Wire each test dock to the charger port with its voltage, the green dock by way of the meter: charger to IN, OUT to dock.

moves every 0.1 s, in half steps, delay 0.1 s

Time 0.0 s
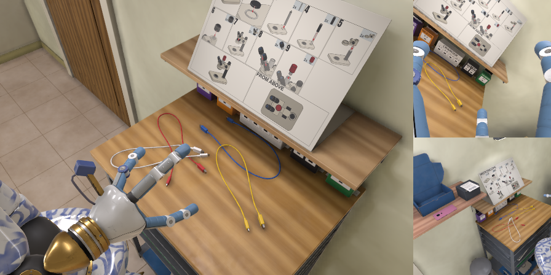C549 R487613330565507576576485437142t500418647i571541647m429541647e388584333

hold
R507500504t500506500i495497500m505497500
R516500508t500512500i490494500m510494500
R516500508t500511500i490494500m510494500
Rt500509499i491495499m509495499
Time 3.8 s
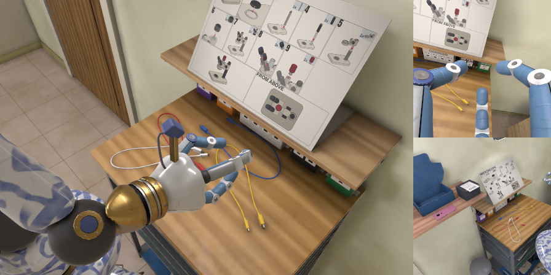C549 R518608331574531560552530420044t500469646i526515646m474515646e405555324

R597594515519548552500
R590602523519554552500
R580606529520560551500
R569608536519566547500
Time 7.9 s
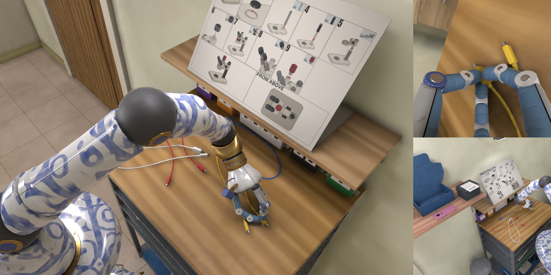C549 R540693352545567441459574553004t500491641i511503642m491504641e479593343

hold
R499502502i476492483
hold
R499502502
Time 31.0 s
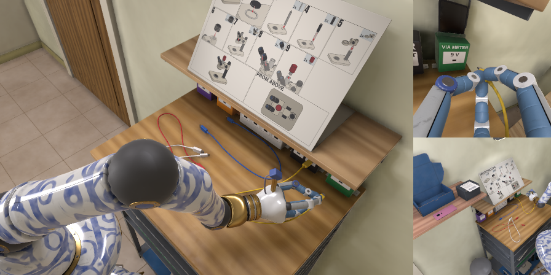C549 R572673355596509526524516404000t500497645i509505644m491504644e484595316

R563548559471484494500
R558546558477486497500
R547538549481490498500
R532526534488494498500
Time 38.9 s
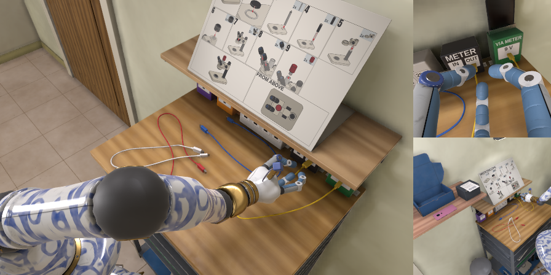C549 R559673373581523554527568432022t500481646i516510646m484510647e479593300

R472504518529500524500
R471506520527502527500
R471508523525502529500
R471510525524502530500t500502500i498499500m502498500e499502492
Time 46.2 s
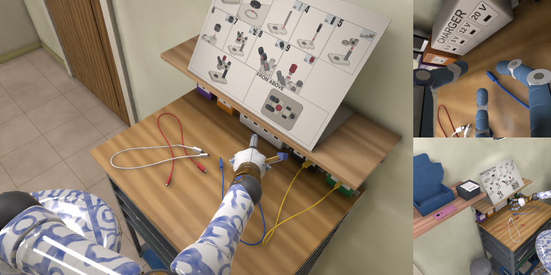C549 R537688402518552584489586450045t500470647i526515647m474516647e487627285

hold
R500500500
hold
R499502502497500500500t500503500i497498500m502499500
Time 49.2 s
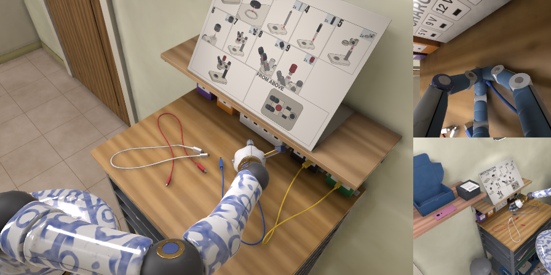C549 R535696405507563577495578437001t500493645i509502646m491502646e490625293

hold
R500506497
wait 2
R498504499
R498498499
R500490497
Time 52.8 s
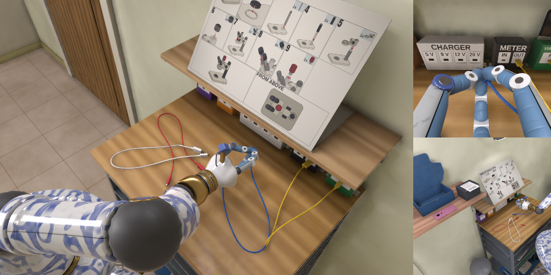C549 R534673388575512565556540427000t500494645i508503646m491503646e484600300

R517506498474516478500
R525508505472520480500
R532514508474522484500
R541520513476526488500
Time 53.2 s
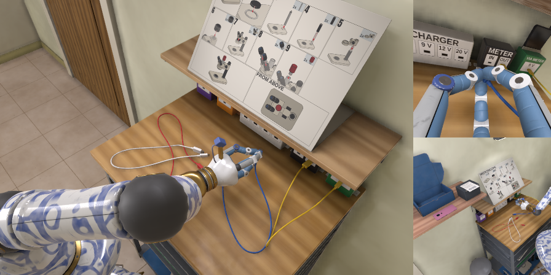C549 R538674388584511553551516416000t500494645i508503646m491503646e486601311

R550524518475530492500i478494487m521494487
R561532524477532497500
R565534528477530499500t500509495
R565536525480528502500i478493486
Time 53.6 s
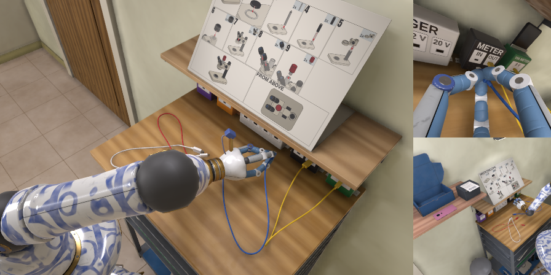C549 R550680392594513533533498406000t500494645i508504646m491504646e490607325

R557532521485524503500
R543524514490516502500
R526514509493510502500m522494487
R513506503
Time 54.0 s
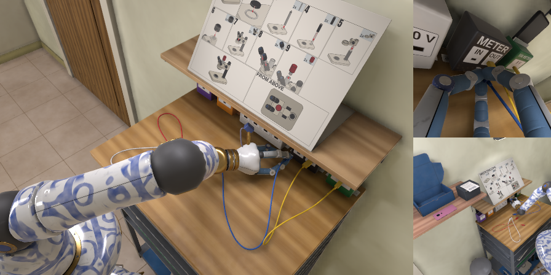C549 R561685395597516517519488403000t500494645i508504646m491503646e491613334

R504502501
hold
hold
R504498508503500500500
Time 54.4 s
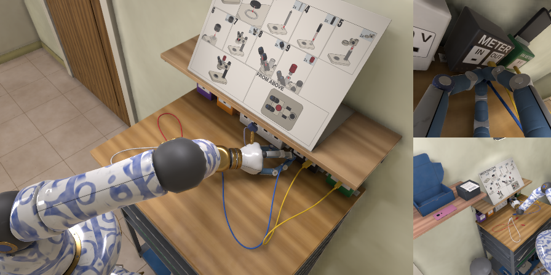C549 R562686396597516516518488402000t500494645i508504646m491504646e491613334

R507496516504500501500
R509498515t500508495m522494486
R508500509
R508500506
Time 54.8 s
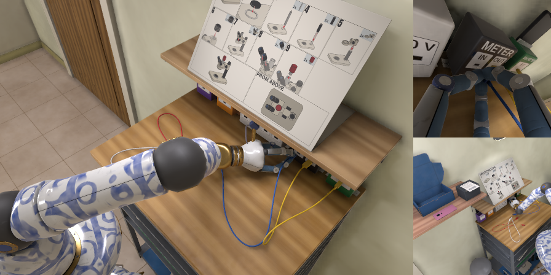C549 R564685398597517516518490402000t500494645i508504646m491504646e491614336

R506502502t500508496
R503502500
R504502498
R504502501501498498500
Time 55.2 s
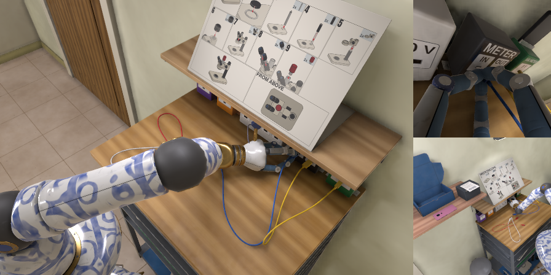C549 R565686399597517516518490402000t500494645i508504646m491504646e492615336

R505502504501496498500
R506500505500496500500
R506500505500496500500
hold
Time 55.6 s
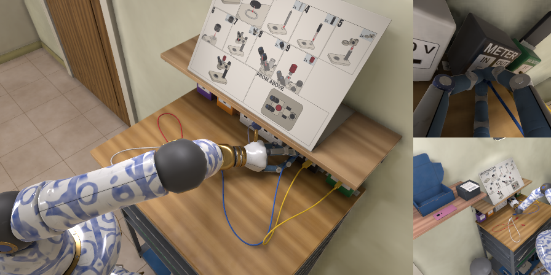C549 R566686399597516518520490403000t500495645i508504646m491504646e492615335

Rt500507496
hold
Ri477493485
Rt500510494i474491481m526491482
R506502505500498500500t500516490i468487473m532487474
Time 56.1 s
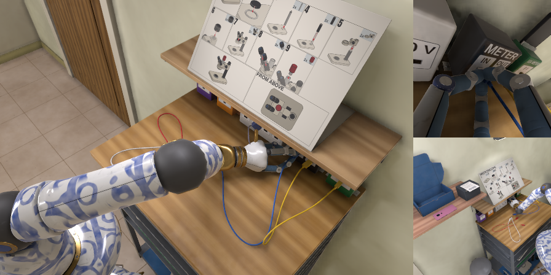C549 R566686399597516519520490403000t500495645i508504646m491504646e492615335

R509502505i467486472m533487473
R509502505500496500500t500515490
R511502506i468487473m532487474
R512502507500496500500t500514491
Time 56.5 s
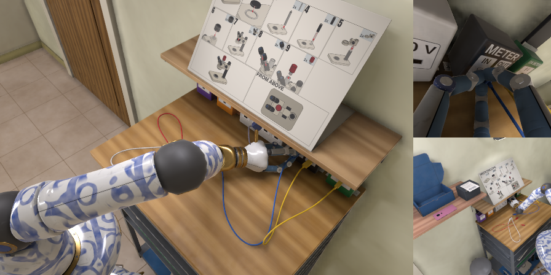C549 R566686399597516520522490403000t500497644i508504645m491504645e492616335

R514504509502494501500m533487474
R515504510503494503500
R517502511502496504500
R517504511502496504500t500518487i471483476m529484476
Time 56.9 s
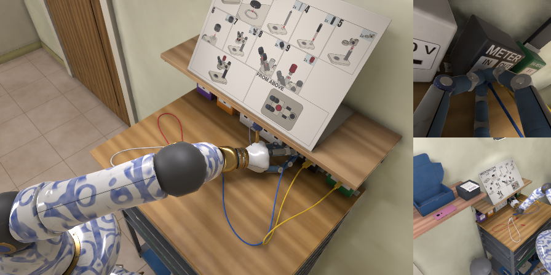C549 R566687400596517523525491404000t500497644i508505645m491505645e492615334

R518504512502494501500
R518504512502496501500
hold
hold
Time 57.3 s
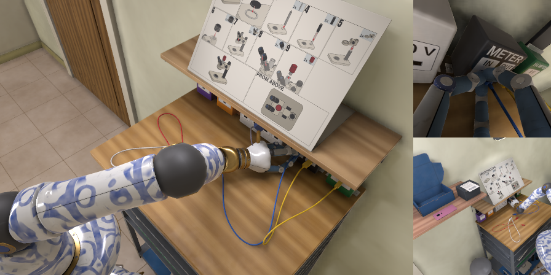C549 R567687400595517525526492404000t500498643i508504645m491504645e492615333

R505502509497506497500t500513491i477487483m523487483
R498502506492512494500t500505498i492495496m509495496
R498502506494512495500t500499500i500501500m500501500
R500500503497508497500t500499499i501500500m500501500
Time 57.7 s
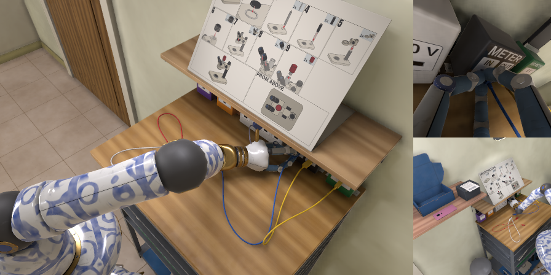C549 R566687400597515518520488403001t500496644i509506646m489505646e492617337

R503500500500506500500t500499499i501500499m500501499
R501500498500504500500t500498499i502500499m499501499
R498500496500504500500t500497500i503501500m498502499
R495500493500504500500t500497500i503501500m498502499
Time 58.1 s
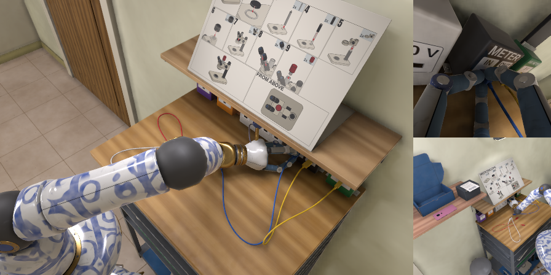C549 R567687400598515514516488402006t500494643i511506645m488506646e492617338

R492500491
R492498491500502500500t500497503i500500501m501500501
R494500492t500499503i498499501
R495500496m502499501
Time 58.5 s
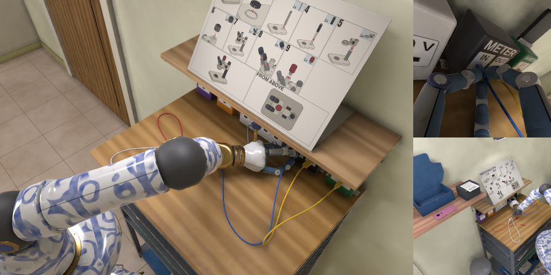C549 R565687398598515513515488402010t500490646i512507646m487507646e492616338

Rt500503501i496498501m503498501
Rt500504500i496498500m504498500
Rt500505500i496498500m505498500
Rt500500499i499500500m505497500
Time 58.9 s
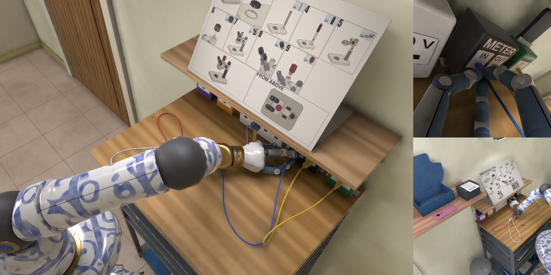C549 R565687398598515513515488402004t500493647i509506647m490506647e492616338

Rt500505497i493496496m506496496
R502500501t500507497i491494495m508495495
R503500503t500508497i490494495m508496495
R503500505t500506498i491495496
R505500507
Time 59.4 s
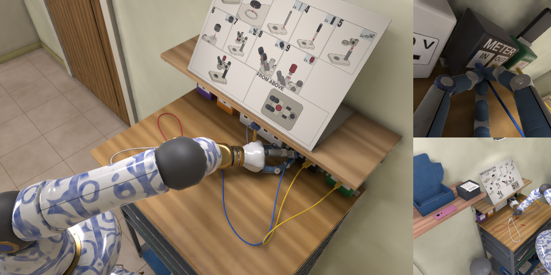C549 R565687398598515513515488402000t500495646i508506647m492504647e492617338

R509500508
R511500509
R511500512t500504498
R513500513i492493495
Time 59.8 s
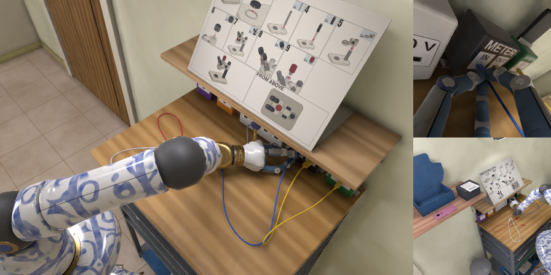C549 R565687399598515512514488402001t500497646i508507647m491506647e491617339

R515500513
R515500510498498499500t500504497i491492494m510493494
Rt500505497i490491494m512492494
Rt500505497i489490493m513492493
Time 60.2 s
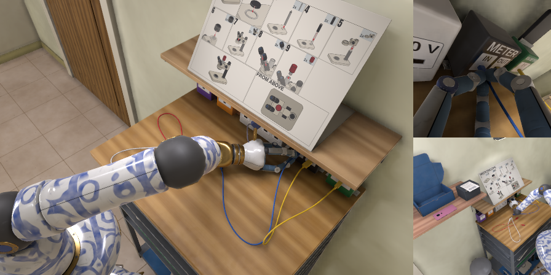C549 R565687399598515512514487402000t500498645i508508647m490507647e491617339

Rt500506497i488489492m514491492
Ri487489492m515490492
R505500504t500507496i486488491m516490491
R497498500i485488491
R499498502499498502500t500501498i491491494m510493494
R499498504496498505500t500491501i501498498m500499498
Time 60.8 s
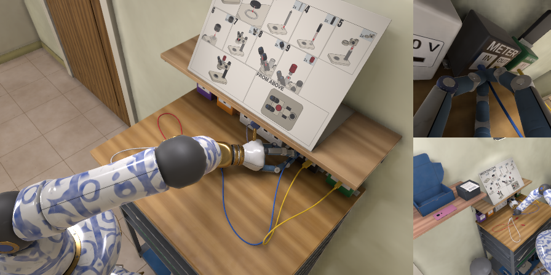C549 R565687399598515513514487402000t500498645i507507647m491505646e491616339

R499498507494498508500t500485502i508502500m493504500
R501500508494498508500t500485502i509503500m493505500
R499500504495500506500i508503500m493504500
R499498502496500505500i504502500m497502500
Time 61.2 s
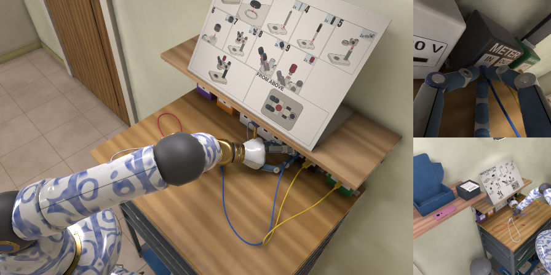C549 R565687400597520513516484403019t500483647i515509646m485509646e491614339

R497498500
R493500502
R486498501i499500500m500499500
R476494501
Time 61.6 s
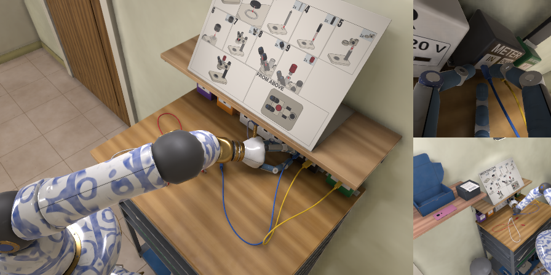C549 R564687400597522512516483403023t500481647i517510646m483510646e490613339

R457478498e495480493
R440464497
R425472493
R421486489501498498500
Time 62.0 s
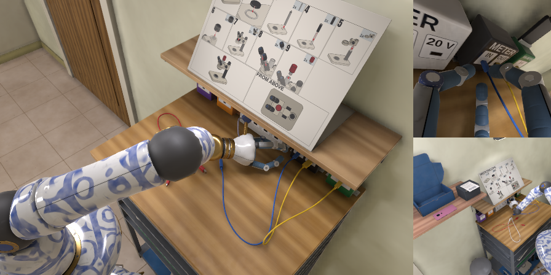C549 R553682400597522512516483403023t500481647i516510646m483509646e488607338

R442486489513490497500
R469476487523482498500
R480470483528478500500
R477468484532478503500
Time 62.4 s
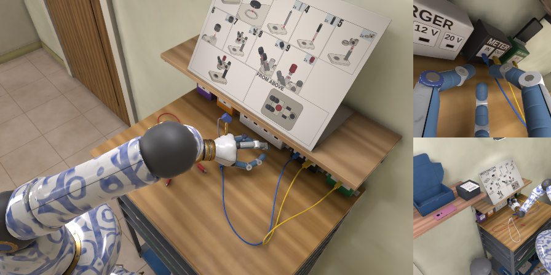C549 R543678398595519523525493403023t500481647i516510646m483509646e487602331

R471468484532484511500
R467470486530488517500
R463474488529494521500
R462478489528502526500
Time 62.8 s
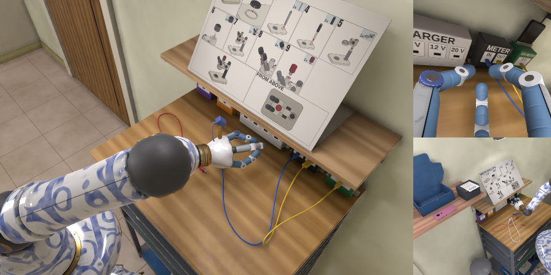C549 R536672395590521538535518408023t500481647i516510646m483509646e484595319

R462482492525508529500
R464484496521512528500
R466490498520514529500
R466492500519516531500
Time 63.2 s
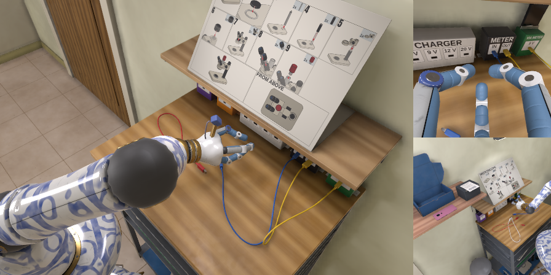C549 R528669393587532537523540411023t500481647i516510646m483509646e480590314

R466494500517518530500e489488491
R467496502517520527500
R467498502517522527500
R466500503517522527500
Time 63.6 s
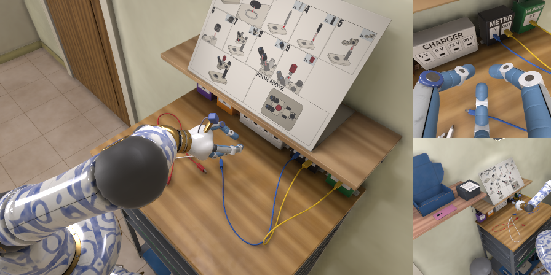C549 R521669393584546530500554416023t500481647i516510646m483509646e478587313

R468502505517522527500
R469504506517524527500t500497500i503501500m498502500
R468506507517524524500t500491500i508504500m493505500
R468508507517524524500t500490500i510505500m491506500
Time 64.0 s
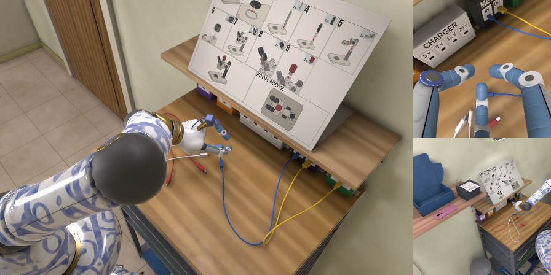C549 R513670394578558523475562426026t500479647i518510646m482510646e478587314

R468512507517526524500
R467516509518526522500
R465518510519526521500
R467522509520528519500e519526515
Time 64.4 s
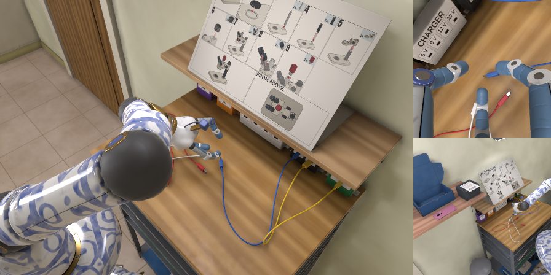C549 R506673396571568517452565441044t500470647i526515646m474515646e481590317

R470526509520528519500e521532515
R473530511522526518500e520532517
R477532509523526513500e520532517
R481534508523526513500e520534514
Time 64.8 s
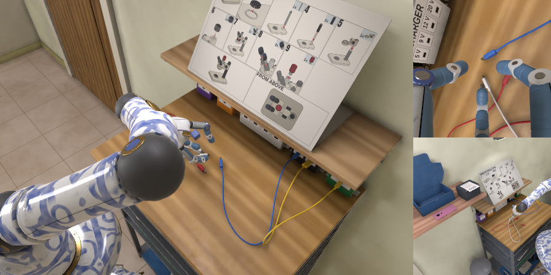C549 R500679398565574515434565463045t500470647i526515646m474515646e485597320

R488528505520522511500e516530508
R493520502513516506500e512522505
R497512500507508504500
hold
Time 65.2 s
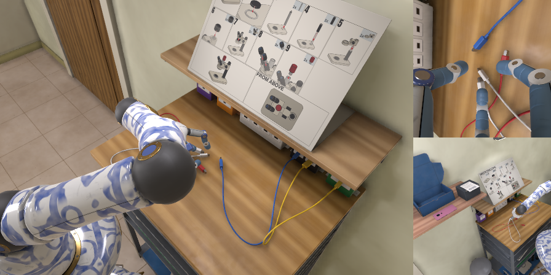C549 R497684399563576515426564482045t500470647i526515646m474515646e488602322

hold
hold
R505502507500506500500t500506500i496498500m504498500
R511508515499512502500t500511500i491495500m509495500
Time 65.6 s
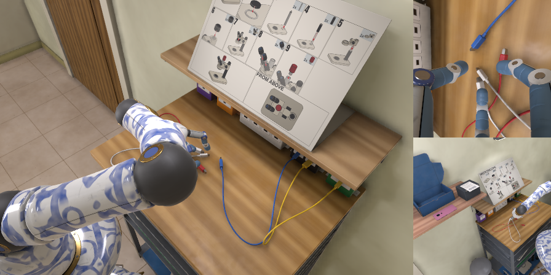C549 R497685399562577515425564483045t500470647i526515646m474515646e488602322

R518512522497520503500t500512500i490494500m509494500
R521514525499526504500t500505500i491495500m509495500
R519516524499530504500t500504500i496498500m504498500
R516516521499530504500t500502500m501500500
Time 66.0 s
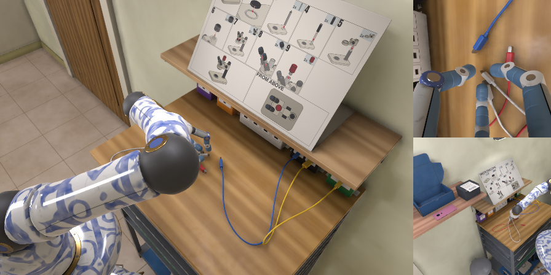C549 R501687403562578504422562494022t500482647i516509647m484509646e489606332

R513518516500528503500t500506498i495497498m504498498
R510518510500524503500t500501500i499499500m501499500e506528528
R506518505t500499500
R502518501500504500500
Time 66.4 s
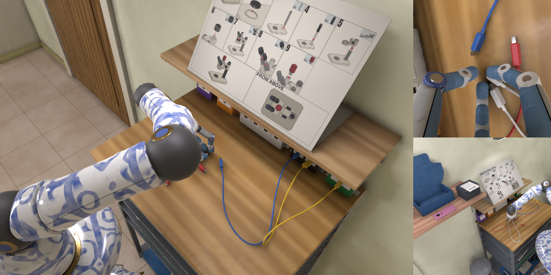C549 R504691406560580492421560509015t500485646i514508646m486508646e490611339

R500514500
R500510500
hold
R502504501m500501501
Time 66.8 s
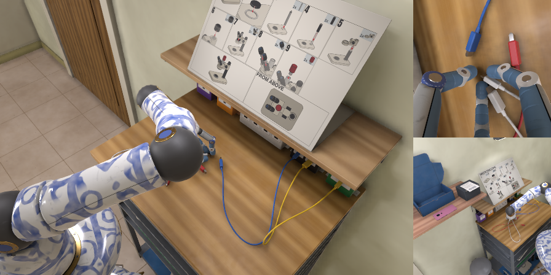C549 R504694406560580492421561510017t500483646i514507646m486507646e490612339

Rt500502501i498500501m502500501
Rt500504501i496499501m503499501
R501504498t500505500i496499501m504499501
Rt500506499i495499500m504499500
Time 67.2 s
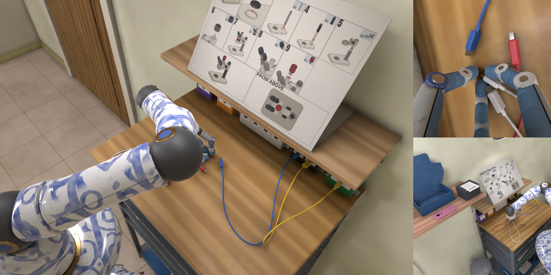C549 R504694406560580492421561510009t500487647i511504647m489505646e490612339

Rt500506499i495499500m505499500
R501502498t500505500i499502500m500502500
Rt500504500
Rt500501499i494499498m505499498
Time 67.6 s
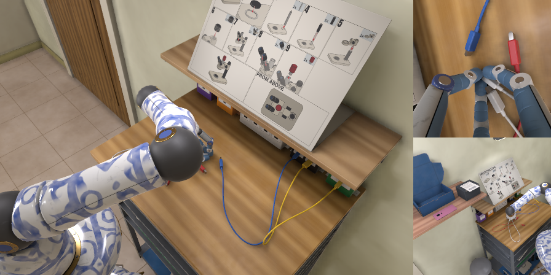C549 R504694406560579492421561510004t500492647i510504647m489504647e490612339

Rt500504497i490496496m510496496
Rt500507495i487494493m514494493
hold
R498502499
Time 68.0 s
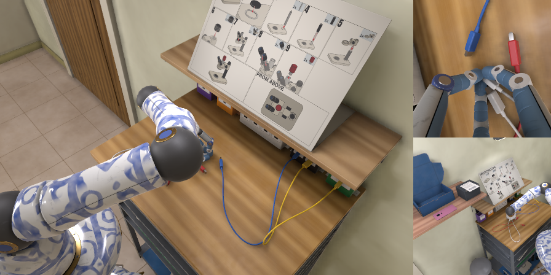C549 R504694406560580492421561510001t500494645i509502646m490503646e490612339

hold
R497502500t500506497m513496494
Ri488497494
hold
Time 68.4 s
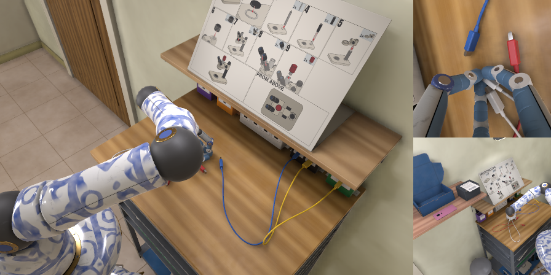C549 R504694406560579492421561510002t500493645i509502646m490503646e490612340

hold
R506498502500498500500
R512494505500494500500
R519496508500484497500
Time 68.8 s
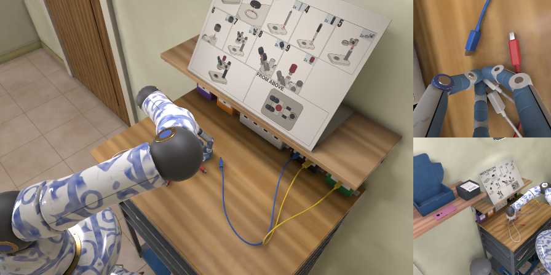C549 R505694407560579493421561508001t500494645i509503646m490503647e490612339

R525498510501474496500
R530500511501468496500
R528498510501468496500t500505497m514497492
R521500509501476496500
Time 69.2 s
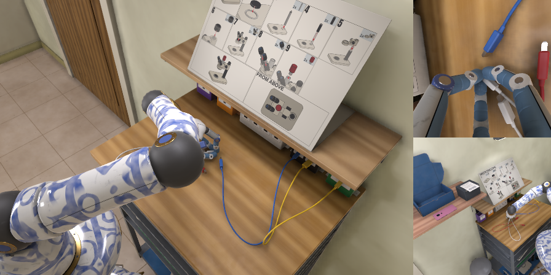C549 R511694409563578506423563492001t500494645i509503646m490503647e490611334

R513502506501484496500t500504498i491497495m510498495
Rt500501500i497499499m503499499
R503500500t500499500i501500500m499500500
Rt500499500i501501500
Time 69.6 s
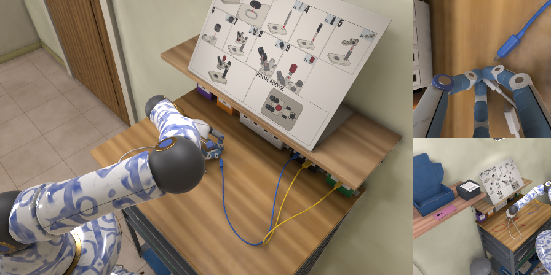C549 R512694410563576511425564486004t500493646i510503647m489503647e491611332

Rt500498500i501501500m499501500
Rt500497500i502501500m498501500
Rt500494500i505503500m496503500
Rt500492501i505504500m496504500
